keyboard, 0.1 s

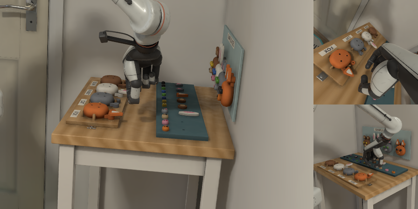R -37 412 1427, 3 100 0, -13 1 99, 12, tips 25 43 155, 25 91 157, 9 61 105, -14 57 92, -30 55 84. Base. Camera 460, 2 28 96, 100 -8 0

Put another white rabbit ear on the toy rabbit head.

> d22 w8 e1 l1 x1
